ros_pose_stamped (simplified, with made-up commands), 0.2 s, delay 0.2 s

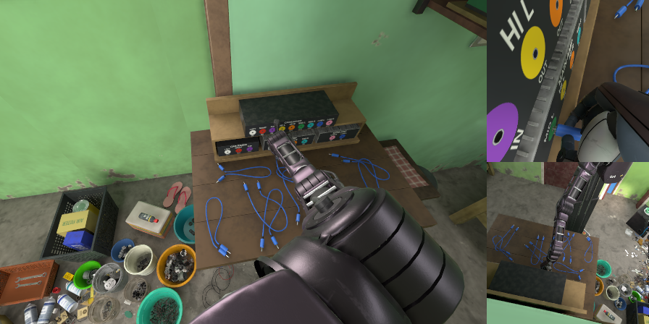R 465 -522 36, 69 1 -73, -52 -70 -50, 0, tips 11 30 90, 15 48 91, 5 37 53, -8 36 47, -19 35 43. Base. Head -41 54. Camera 105 -52 745, 45 -38 -81, -65 -76 0
pose: {position: {x: 0.4652, y: -0.5223, z: 0.0362}, orientation: {x: -0.857, y: 0.359, z: -0.338, w: 0.147}}
gripper: {position: 0.0000}
thumb: {thumb_x: 0.0111, thumb_y: 0.0302, thumb_z: 0.0896}
index: {index_x: 0.0154, index_y: 0.0479, index_z: 0.0913}
middle: {middle_x: 0.0050, middle_y: 0.0374, middle_z: 0.0527}
ring: {ring_x: -0.0082, ring_y: 0.0357, ring_z: 0.0469}
little: {little_x: -0.0186, little_y: 0.0346, little_z: 0.0430}
base: {forward: 0.0000, left: 0.0000, turn_left: 0.000}
head: {pan: -0.711, tilt: 0.940}

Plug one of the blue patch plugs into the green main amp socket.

pose: {position: {x: 0.4703, y: -0.5234, z: 0.0387}, orientation: {x: -0.857, y: 0.358, z: -0.340, w: 0.148}}
thumb: {thumb_x: 0.0182, thumb_y: 0.0543, thumb_z: 0.0727}
index: {index_x: 0.0214, index_y: 0.0249, index_z: 0.0733}
ring: {ring_x: -0.0082, ring_y: 0.0357, ring_z: 0.0468}
little: {little_x: -0.0182, little_y: 0.0348, little_z: 0.0438}
base: {forward: -0.0001, left: 0.0000, turn_left: 0.000}
head: {pan: -0.710, tilt: 0.940}
